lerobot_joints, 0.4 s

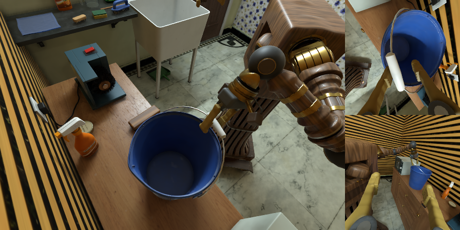R joints 143 20 10 101 -125 88 -129, 408 -88 419, -33 94 -7, 94 32 -8, 100. L joints 139 94 67 120 77 103 145, 370 513 330, 32 28 -90, 77 48 42, 44. Torso joints 430. Camera 482 793 745, 1 -58 -82, -99 -14 8
{"right_j1.pos": 143.1, "right_j2.pos": 20.2, "right_j3.pos": 10.5, "right_j4.pos": 101.2, "right_j5.pos": -124.6, "right_j6.pos": 87.6, "right_j7.pos": -128.9, "right_grip.pos": 100, "left_j1.pos": 139.2, "left_j2.pos": 93.6, "left_j3.pos": 67.5, "left_j4.pos": 120.1, "left_j5.pos": 76.8, "left_j6.pos": 103.3, "left_j7.pos": 144.7, "left_grip.pos": 44, "t1.pos": 430.1}

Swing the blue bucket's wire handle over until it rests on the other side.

{"right_j1.pos": 143.0, "right_j2.pos": 20.2, "right_j3.pos": 10.5, "right_j4.pos": 101.1, "right_j5.pos": -124.6, "right_j6.pos": 87.6, "right_j7.pos": -128.9, "right_grip.pos": 100, "left_j1.pos": 138.2, "left_j2.pos": 79.5, "left_j3.pos": 66.2, "left_j4.pos": 95.7, "left_j5.pos": 80.7, "left_j6.pos": 98.6, "left_j7.pos": 134.1, "left_grip.pos": 21, "t1.pos": 430.1}
